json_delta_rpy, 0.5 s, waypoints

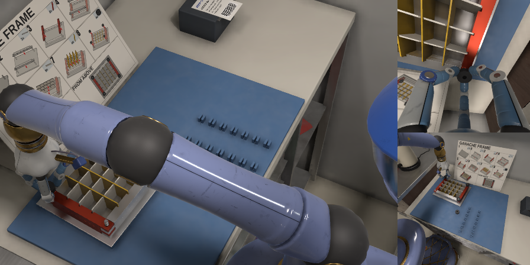R 630 44 874, 0 1 -100, 30 95 1, 23, tips 0 -18 146, 17 10 146, -18 11 146. Base. Camera 6 505 1912, 31 -55 -78, -88 -48 -2

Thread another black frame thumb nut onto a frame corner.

{"arm": {"position": {"x": 0.4, "y": -0.4, "z": -1.0}, "rotation": {"roll": -0.3, "pitch": -0.3, "yaw": -66.5}, "grip": 0.06, "thumb": {"thumb_x": 0.0, "thumb_y": 7.4, "thumb_z": -3.9}, "index": {"index_x": -11.9, "index_y": -5.7, "index_z": -5.1}, "middle": {"middle_x": 10.3, "middle_y": -7.5, "middle_z": -5.0}}}
